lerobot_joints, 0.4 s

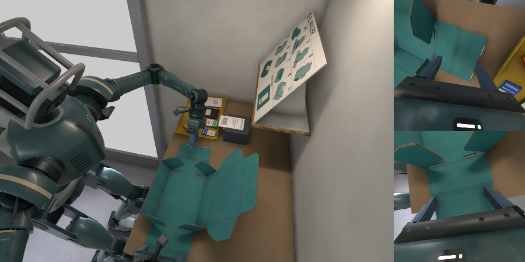R joints 61 71 -69 108 -71 65 -57, 420 -236 818, 4 58 -81, 100 -7 0, 110. L joints 73 59 -70 103 -76 81 -143, 447 210 858, -4 -44 -90, 6 89 -45, 80. Torso joints 282. Base. Camera 565 -460 1637, -11 69 -72, 99 15 0
{"right_j1.pos": 61.4, "right_j2.pos": 71.0, "right_j3.pos": -69.0, "right_j4.pos": 108.4, "right_j5.pos": -71.3, "right_j6.pos": 65.3, "right_j7.pos": -57.0, "right_grip.pos": 100, "left_j1.pos": 72.8, "left_j2.pos": 59.2, "left_j3.pos": -70.2, "left_j4.pos": 102.8, "left_j5.pos": -76.3, "left_j6.pos": 80.7, "left_j7.pos": -142.6, "left_grip.pos": 73, "t1.pos": 281.6, "forward.pos": 0.0, "left.pos": 0.0, "turn_left.pos": 0.0}

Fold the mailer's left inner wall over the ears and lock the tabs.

{"right_j1.pos": 60.7, "right_j2.pos": 70.8, "right_j3.pos": -69.6, "right_j4.pos": 108.5, "right_j5.pos": -72.4, "right_j6.pos": 64.4, "right_j7.pos": -57.3, "right_grip.pos": 100, "left_j1.pos": 77.4, "left_j2.pos": 51.2, "left_j3.pos": -78.8, "left_j4.pos": 105.5, "left_j5.pos": -93.5, "left_j6.pos": 89.6, "left_j7.pos": -130.1, "left_grip.pos": 73, "t1.pos": 280.2, "forward.pos": 0.0, "left.pos": 0.2, "turn_left.pos": 0.0}
